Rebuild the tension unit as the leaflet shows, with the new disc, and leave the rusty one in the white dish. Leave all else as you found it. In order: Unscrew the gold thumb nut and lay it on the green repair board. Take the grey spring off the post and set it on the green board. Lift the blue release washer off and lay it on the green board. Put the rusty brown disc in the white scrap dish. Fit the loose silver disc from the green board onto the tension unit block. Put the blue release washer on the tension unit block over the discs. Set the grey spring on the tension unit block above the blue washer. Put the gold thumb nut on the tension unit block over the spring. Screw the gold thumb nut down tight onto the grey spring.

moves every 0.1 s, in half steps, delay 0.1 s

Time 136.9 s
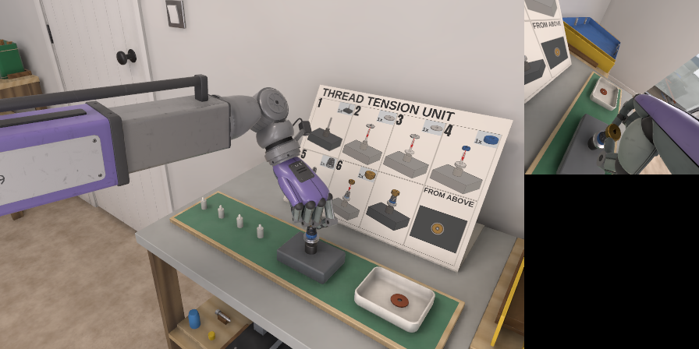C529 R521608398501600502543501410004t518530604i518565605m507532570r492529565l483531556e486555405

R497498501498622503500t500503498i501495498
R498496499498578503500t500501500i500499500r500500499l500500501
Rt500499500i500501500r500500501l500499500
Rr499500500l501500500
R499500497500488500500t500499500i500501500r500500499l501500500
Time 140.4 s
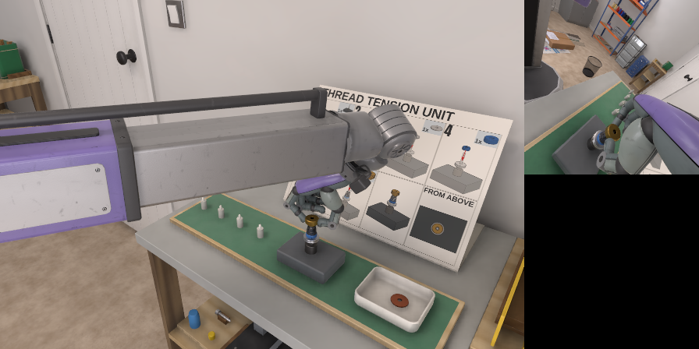C529 R522608399500600499421500562004t517530603i518564604m506533581r491530574l483531565e523556375

R500496496501634498500m501499496r500499496l501499496
R500498496501634498500t501505498m501499496r500499496l501499496
R499498495501636498500t501504498m500499496r500499496
R498498496501636498500m500499496r500499496l500500498
R498498496502634497500m500499496r500499496l500500498
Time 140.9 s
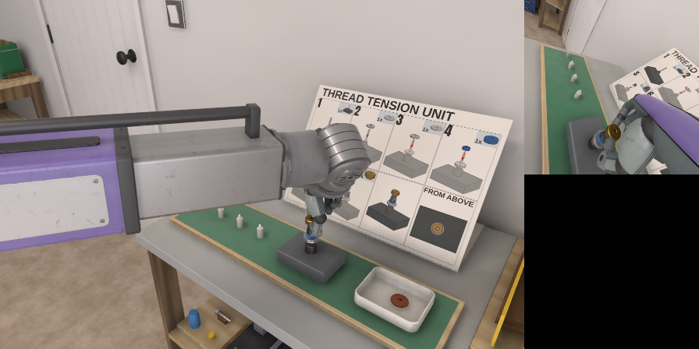C529 R522608399499600499521502598003t517530604i518565605m507532575r492529569l484530559e498555362

R498498496500628496500t501503499i501494498r500500496l500501499
R495498497500622496500m500500497r500500496l500501499
R495498497499620497500m500501498l500501499
R497498498499618497500m500501498r500500497
R496498500499620497500t500502499
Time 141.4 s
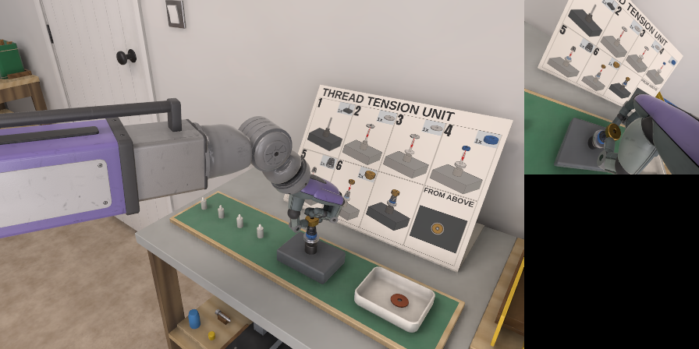C529 R522608398498600500594502534003t518530604i518565605m507532571r492528565l483531556e476555372

R496498500499628497500r500501498
R497498498498634496500
R497498501497634498500l501500501
R497498501497636498500l501500502
R497498501497636501500i501494498m500500501
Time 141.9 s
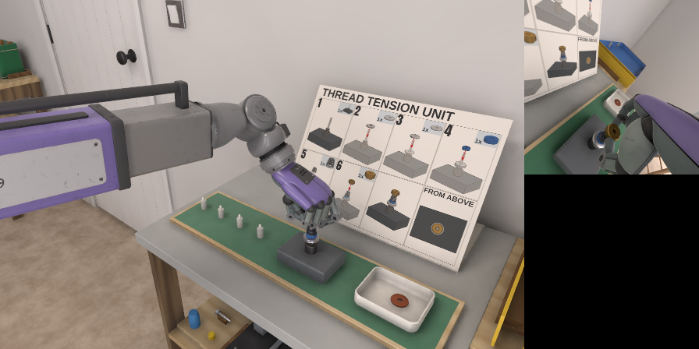C529 R521608398500600501574501433003t517530604i518565605m507532570r492529564l483531556e479555397

R497498501497638501500i501495498
R499498502499636502500t501502499m500500502r500500499l500500502
R499498502499612502500t500501499i500497499m500500501l500500501
R500498500498564503500t500501500i500499500m500500499r500500499l501500500
Rt500499500i500501500r500500499l500500499
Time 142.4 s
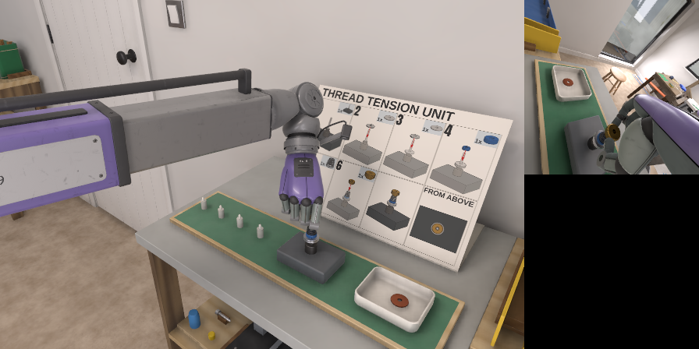C529 R521608399501600500488500401004t518530604i518565605m507532572r492529565l483531557e501556411

R499498497499502502500r500500499
R499498497500476500500t500498500i500501500r499500500
R499500497500432500500i500501500r499500500
R499498495500390500500t499495501i499504500r500500501
R499498495500370500500t499495500i499505500m500501508r500500505l500500506
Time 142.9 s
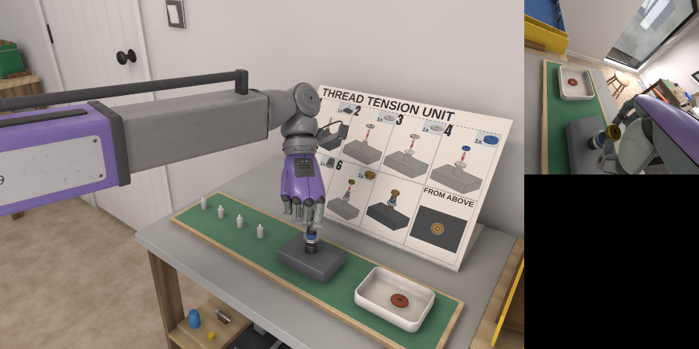C529 R521608399500600500525500403008t517527604i518568606m507532570r492529565l483531556e492556408

R500496496501366498500t500497500m500502511r500499506l500500509
R502498497501366498500t500500499i500501499m499503513r499501509l500501510
R500496496501366498500m499503509l500500504
R500498496501364498500i500499500r500502505l500500505
R501496498503366499500m500501503l500500504
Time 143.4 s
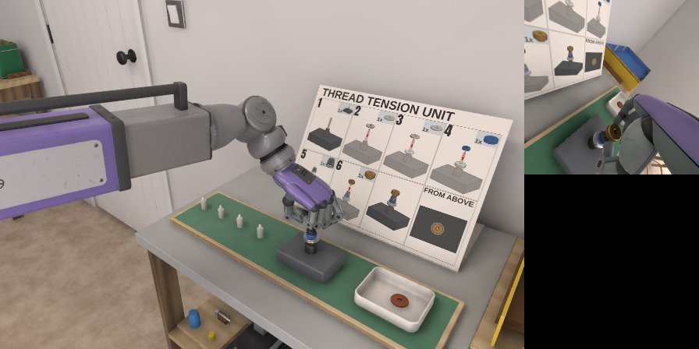C529 R521608398499600499598501479014t517524604i517571605m506535585r491530575l482531566e474555385

R503496499504374498500m500501502r500501502
R504496498504380498500r500501502
R504498498504384498500l500501502
R503498499503382499500
R503496502503378499500
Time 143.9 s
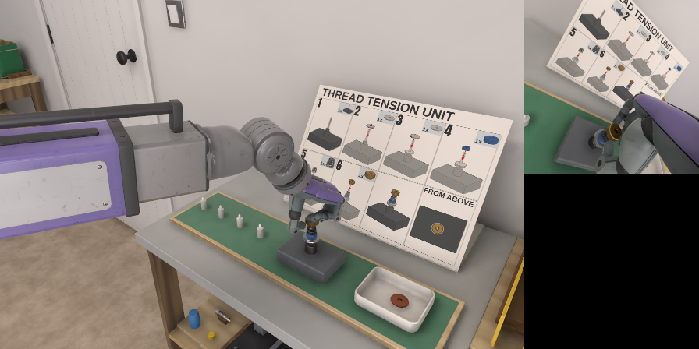C529 R522608398500600498570501572014t517525604i517571606m506536586r492531578l482532570e483555365

R503496502503370502500
R503496502503366502500
R502496501503364502500
R499496502502364501500
R499496502501364503500t500501500i500499500
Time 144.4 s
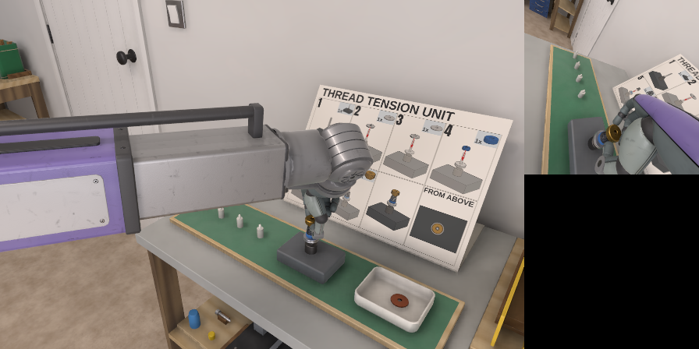C529 R522608399502600499468501595014t517525604i517571606m506536586r492531578l482532570e510556365

R499498502501364503500t501504500i501495499
R499498502500366504500t501505500
R497496501500404504500i501495499
R498496499498452503500t500503500i500497500
R498496499t499500499r500500499
